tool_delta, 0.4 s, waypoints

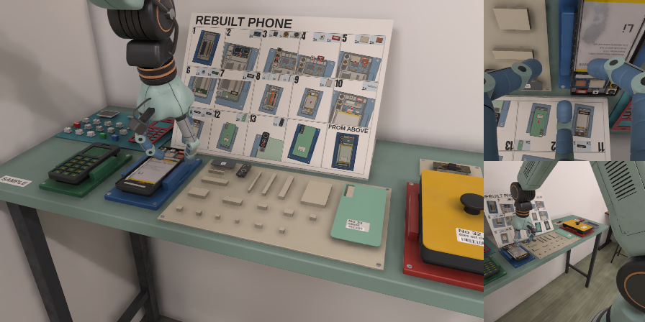R -125 333 659, 8 98 20, -66 -10 75, 51, tips 0 -33 147, 29 17 146, -29 17 146. Camera 397, -1 48 88, 100 2 0

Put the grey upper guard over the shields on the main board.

R404486518495489500499t500500499i500500500m500500500
